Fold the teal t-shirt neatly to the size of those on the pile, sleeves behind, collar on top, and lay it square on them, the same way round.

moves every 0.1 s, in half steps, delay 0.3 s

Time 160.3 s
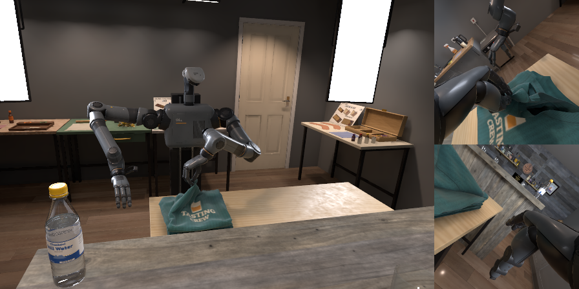C516 R403658545515593466537462415096t517487622i529606623m506607625r482607621e340570637 L477634560500600500597500523000t516456621i524443625m506444624r487449621e551618628

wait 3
R510494501502502501500t500501500i500499500r500498500
R521486505506502502500t500506502i500496501m500498500r500495500
R531480508508504503500t500502501i500498501r500497500
R535478510509506505500t500506501i499494501m500495500r501494500
R540476512513506506500t500505501i499494501m500495500r500495500
R544476515513506505500i499494500m500493500r501494500
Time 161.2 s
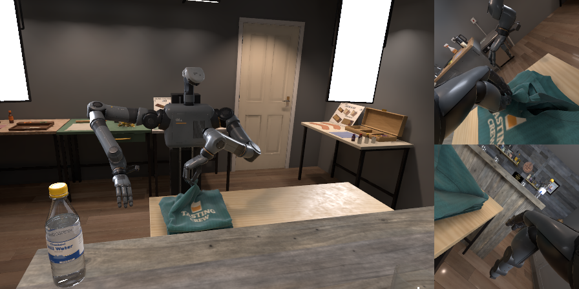C516 R406655546513594468535466413096t517490623i529604624m506606625r482603621e341569635 L477634560501600500597500523000t516456621i524443625m506444624r487449621e551618628

R545480515514508503500i500496500r501494500
R545484515513508505500t499504500i500496500m500493500r501494500
R544488513513506505500t499508500i500495500r501494500
R542492512513506505500m500493500r501494500
R542496514513506505500t500507499i500496500r501494500
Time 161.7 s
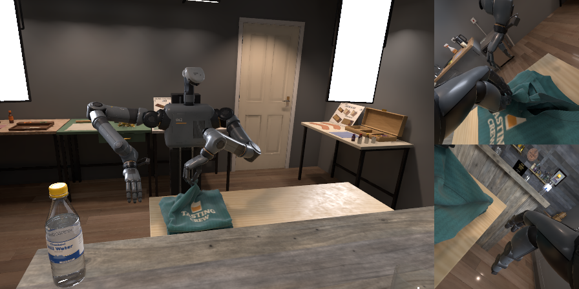C516 R417650550508597478531477408085t517495624i528596625m506598625r483596621e341573631 L477634560501600500597500523000t516456621i524443625m506444624r487449621e551618628

R541500516509504503500t500508499i500495500m500495500r501494500
R543504517508504503500t500503500m500495500r500495500
R543508517508504503500t500503500i500496500m500495500r500495500
R543510517508502501500t500504500i500495500m500495500r500496500
R539512515508502501500t500504500m500495500r500495500
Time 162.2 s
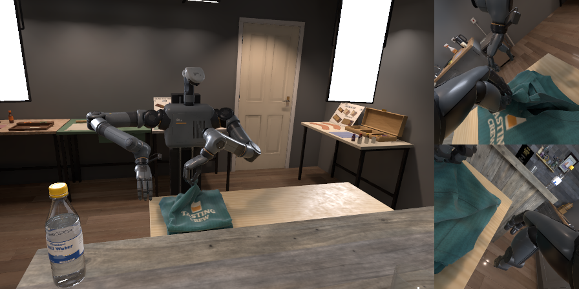C516 R428649554503599489527488404065t517507624i527589625m506590625r484587621e344584624 L477634560501600500597499523000t516456621i524443625m506444624r487449621e551618628

R535512514508504503500t500504500i500495500m500495500r500496500
R534512512508504503500t500504500i500495500m500495500r500495500
R528512510508502503500i500495500m500495500 L500500500499500502500
R523514508506502502500t500504500i500495500m500495500r500497500
R519512506t500504500i500496500
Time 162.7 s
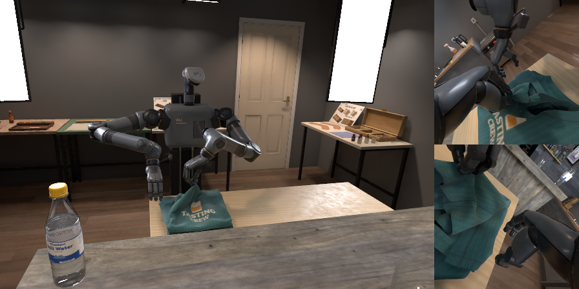C516 R439653559501600497524497403053t517512624i527581625m506581625r485579621e350595616 L477634560501600500597499523000t516456621i524443625m506444624r487449621e551618628

R517514506t500504500
R514514503t501512498i499493499m500496499r500499500
R514514503t500500499i500499500m500499500r500499500
R509514503t500503500i500497500m500498500
R508512503t499496501i500502500m500500501r500499500
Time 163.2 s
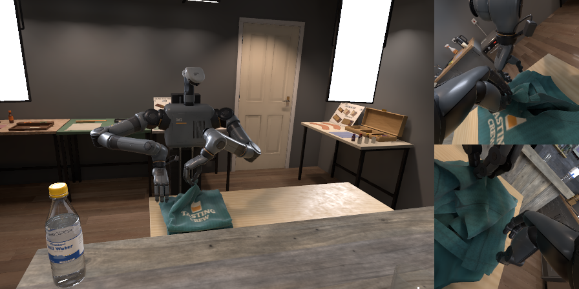C516 R444656560500600500523500403043t517517624i526576625m506577625r485576621e354601613 L477634560500600500597500523000t516456621i524443625m506444624r487449621e551618629

R504510501i500501500
R502508501
Rm500500499
hold
hold
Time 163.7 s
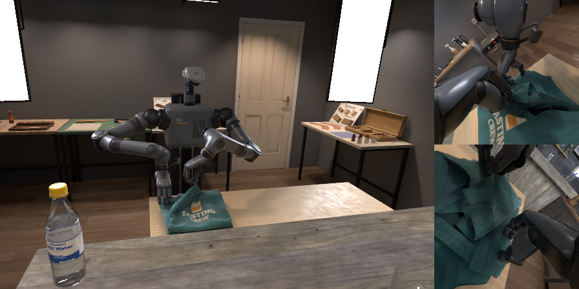C516 R446659561500600500523500403039t517519624i526574625m506575625r485575621e355603612 L477634560500600500597500523000t516456621i524443625m506444624r487449621e551618629

R500504500
R500506500
R500506500
hold
hold
hold
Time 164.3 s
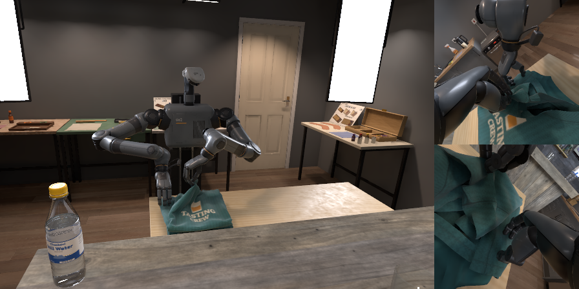C516 R446660561500600500523500403039t517519624i526575625m506575624r485575621e355603612 L477634560500600500597500523000t516456621i524443625m506444624r487449621e551618629

R500504500
R500506500
hold
Rt501500500
L500500500
hold
Rt501499500i500501500
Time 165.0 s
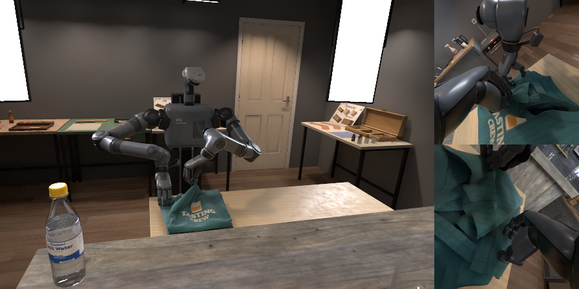C516 R446661560500600500523500403039t517519623i526574624m506575624r485575621e355603612 L477634560500600500597500523000t516456621i524443625m506444624r487449621e551618629

R500502500
hold
R502500501
hold
R506500502
R509500503
R511500504
R514500503
R516500503
R518502504i500501501
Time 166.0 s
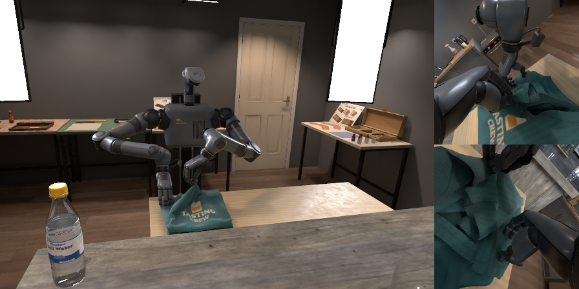C516 R448661561500600500523500403040t517518623i526575624m506575624r485575621e356604611 L477634560500600500597500523000t516456621i524443625m506444624r487449621e552618629

R520502505
R520500505
R513500505m500500501
Rt500501500i500499500
R502502501
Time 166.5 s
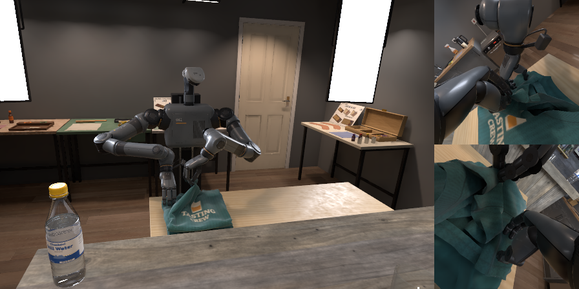C516 R452661562500600500523500403040t517518623i526576625m506575624r485575621e360607609 L477634560500600500597500523000t516456621i524443625m506444624r487449621e552618629

hold
Ri500499499m500501500
hold
R506500502
R510500501
R512502502
R512502502
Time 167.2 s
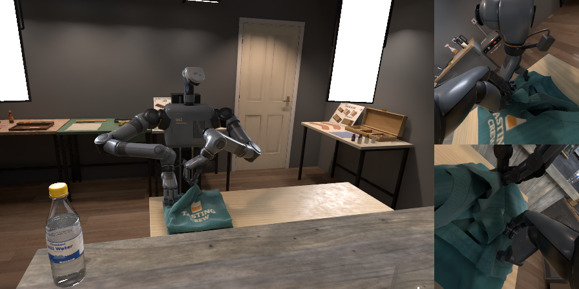C516 R453660562500600500523500403040t517519623i526575625m506575625r485575621e360607609 L477634560500600500597500523000t516456621i524443625m506444624r487449621e552618629

R511500504
R511500504
R511500504
R512500502
R512500502e510512497
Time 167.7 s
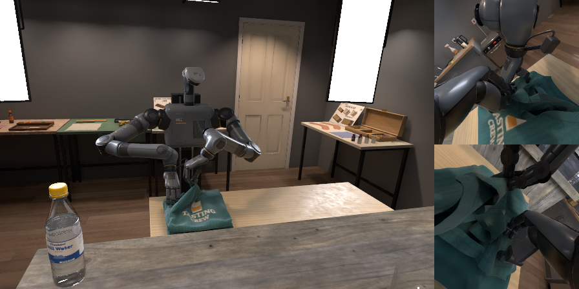C516 R457660563500600500523500403039t517519623i526575624m506575625r485575621e363609607 L477634560500600500597500523000t516456621i524443625m506444624r487449621e552618629

R512500502
hold
Rt501500501
hold
hold
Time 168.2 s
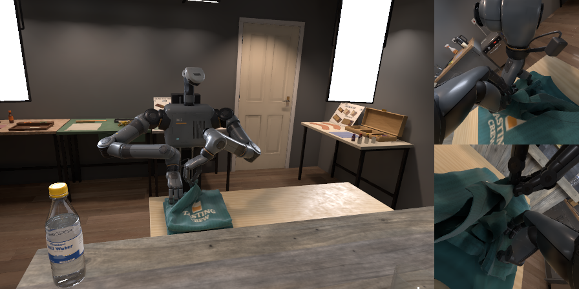C516 R459660564500600500523500403039t517519623i526575624m506575625r485575621e365611606 L477634560500600500597500523000t516456621i524443625m506444624r487449621e552618629

R502498501m500500499
R500494500i500500501
R499488502
R496486501t500500499m500500501
R494484498m500500501
R492482497t499499499i500501499
R488480498
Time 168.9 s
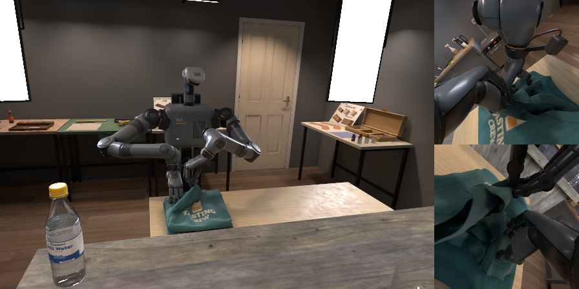C516 R459658564500600500523500403039t517519624i526575625m506575624r485575621e364610606 L477634560500600500597500523000t516456621i524443625m506444624r487449621e552618629

R484478497t500498500m500501500r500502500
R473476493498500499500i500501500
R463476490t500498500i500502500m500502500r500502500
R453478488498500499500
R448478486498500499500t500498500i500502500m500502500r500502500
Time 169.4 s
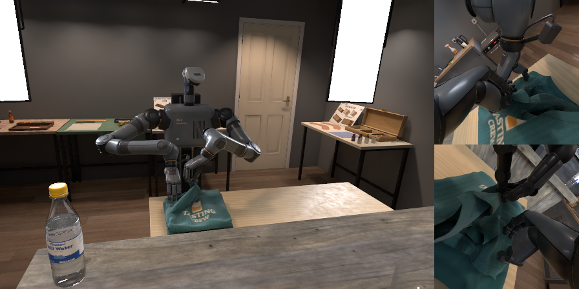C516 R455653562500600499523499403041t517518623i526576624m506576625r485576621e361605607 L477634560500600500597500523000t516456621i524443625m506444624r487449621e552618629

R448482486496500499500
R449488487496500499500t500497500i500502500m500503500r500502500e462468538
R451492488494498498500i500502500r500502500
R451496490492496497500i500502500
R451496490490494499500t500498500i500503500m500502500r500503500
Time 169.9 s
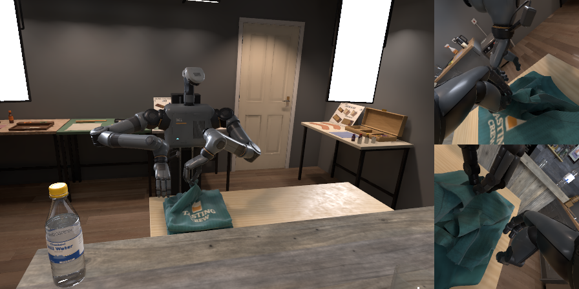C516 R441648559501600496523496403046t517515623i526578625m506578625r485579621e350596615 L477634560500600500597500523000t516456621i524443625m506444624r487449621e552618629

R451496490490494499500t500498500m500502500
R451496490491496497500t500497500i500503500m500503500r500503500
R449498489491496497500
R448500491491494497500t500497500i500503500m500503500r500503500
R448498491489494496500i500502500
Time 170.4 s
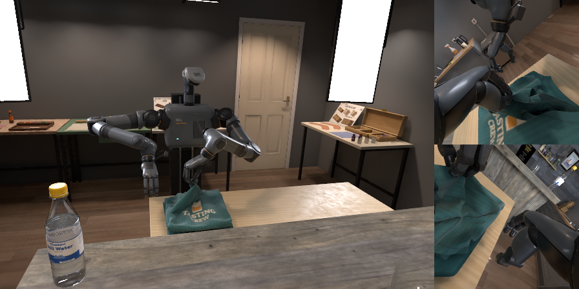C516 R428647556504599488527487405053t517512623i527582625m506582625r484582621e343582626 L477634560500600500597500523000t516456621i524443625m506444624r487449621e552618629

R453498490491496497500t500497500i500502500m500502500r500502500
R456500492492496497500i500502500r500502500
R465500492494496498500t500498500m500502500
R474500495496498499500
R486500497
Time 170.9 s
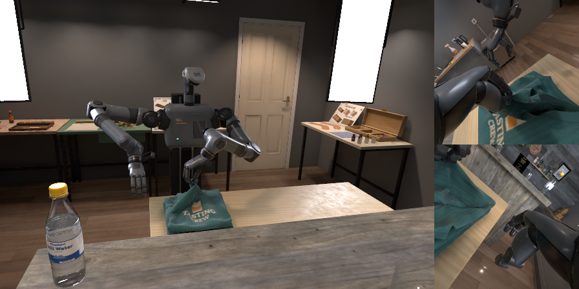C516 R416646553507598480531479407059t517509623i527584625m506585625r484585621e342564635 L477634560500600500597500523000t516456621i524443625m506444624r487449621e552618629

hold
hold
hold
hold
hold
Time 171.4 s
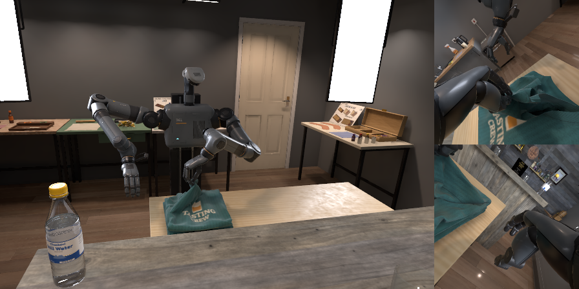C516 R411646552508597478532476408062t517508623i527586625m506586625r484586621e343560636 L477634560500600500597500523000t516456621i524443625m506444624r487449621e552618629

R500500500
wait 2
L504502501501500498500
R500500500 L508504503501500496500
L509506503502500494500
L511506504503500492500
L513508505501500490500
L513510505501500490500
R500500500 L511512506503500491500
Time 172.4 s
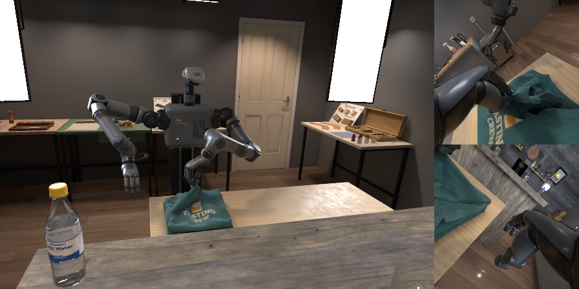C516 R411646552508597478532476408062t517508623i527586625m506586625r484586621e343560636 L478635560503600501597497523000t516456621i524443625m506444624r487449621e552617628

L509512505503500491500
L505514504502500488500
L502514505502500488500
L500514506504500489500
L500516506504500489500
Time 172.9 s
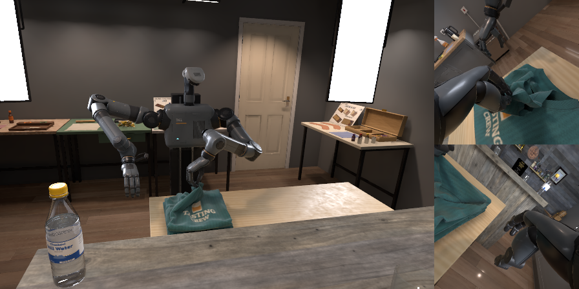C516 R411647552508597478532476408062t517508623i527586625m506586625r484586621e343560636 L482638562514599503596486523000t516456621i524443625m506444625r487449621e553616628

L498516506502500488500
L498516506502500488500m500511495
L499516504502500488500
L499514504502500488500
L492512504504500489500t505474487
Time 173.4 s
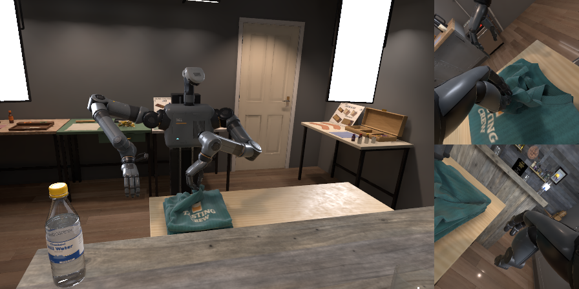C516 R411647552508597478532476408062t517508623i527586625m506586625r484586621e343560636 L482642563523597506594476523000t516455621i524443624m506444625r487449621e551615626

L486510504503500491500
L475508504501500492500r500501499
L468508506501500492500t505474486
L464508507503500491500
L461508508503500491500
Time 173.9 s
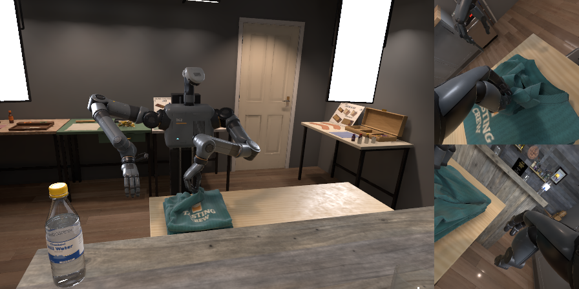C516 R411647552508597478532476408062t517508623i527586625m506586625r484586621e343560636 L480646564533594508591466522000t516455621i524443625m506444625r487449621e548614623

L462508506503500492500
L466510507502500494500
L470508507499500496500
L472508507499500496500
L470508507501500496500
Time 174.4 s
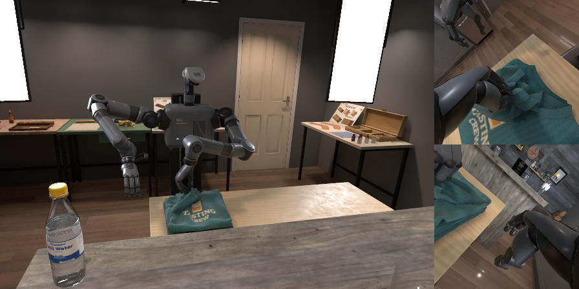C516 R411647552508597478532476408062t517508623i527586625m506586625r484586621e343560636 L471648566541591510588458521000t516455621i524443625m506444625r487450620e539613619

L473508506
L475506506501500498500m500512494
L477506505501500498500
L482506504501500498500
L488504504501500498500
